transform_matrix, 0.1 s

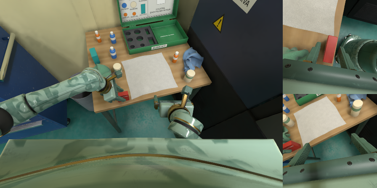R 336 -121 157, 74 -1 -67, -1 -100 0, 110. L 401 100 59, 12 -45 -88, -97 -26 0, 48. Base. Head 0 63. Camera 105 0 652, 45 0 -89, 0 -100 0
right matrix: 0.670 -0.012 0.742 0.336 -0.010 -1.000 -0.007 -0.121 0.742 -0.002 -0.670 0.157; gripper: 0.110
left matrix: 0.227 -0.966 0.124 0.401 -0.854 -0.259 -0.451 0.100 0.468 -0.004 -0.884 0.059; gripper: 0.048
base: 0.000 0.000 0.000
head: -0.001 1.099

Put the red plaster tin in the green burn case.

left matrix: 0.220 -0.968 0.121 0.402 -0.856 -0.251 -0.452 0.100 0.468 -0.004 -0.884 0.059; gripper: 0.045
head: -0.001 1.096
